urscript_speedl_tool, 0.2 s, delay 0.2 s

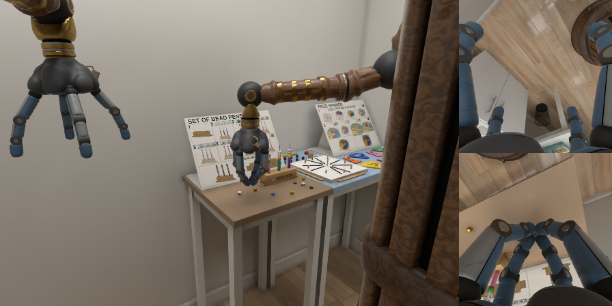R 60 339 824, -1 100 0, -79 -1 62, 8, tips 0 -14 178, 14 0 179, 0 14 178, -14 0 179. L -358 135 587, 0 100 0, 79 0 62, 195, tips 0 110 179, 110 0 179, 0 -110 179, -110 0 179. Base. Camera 1225, -1 28 96, 100 2 0

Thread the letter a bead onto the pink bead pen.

speedl(in_tool([-0.187, 0.050, -0.128, 0.01, 0.01, 0.34]), a=5) # right
rq_move(255) # right
set_thumb([0.000, 0.000, 0.000]) # right
set_index([0.000, 0.000, 0.000]) # right
set_middle([0.000, 0.000, 0.000]) # right
set_ring([0.000, 0.000, 0.000]) # right
speedl(in_tool([0.001, -0.001, 0.001, 0.00, 0.00, 0.00]), a=5) # left
rq_move(0) # left
set_thumb([0.000, 0.000, 0.000]) # left
set_index([0.000, 0.000, 0.000]) # left
set_middle([0.000, 0.000, 0.000]) # left
set_ring([0.000, 0.000, 0.000]) # left
set_base([0.000, 0.000, 0.00])
